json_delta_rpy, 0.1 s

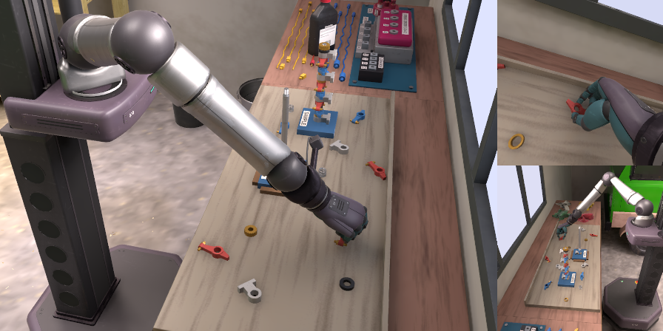R 652 -91 59, 4 37 -93, 99 -12 0, 9, tips 15 29 124, 16 63 125, 7 44 64, -10 42 57, -21 41 52. Base. Camera 661 -987 864, -20 78 -59, 97 24 0

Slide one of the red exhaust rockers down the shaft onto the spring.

{"arm": {"position": {"x": -7.6, "y": 6.7, "z": 17.4}, "grip": 0.00}}
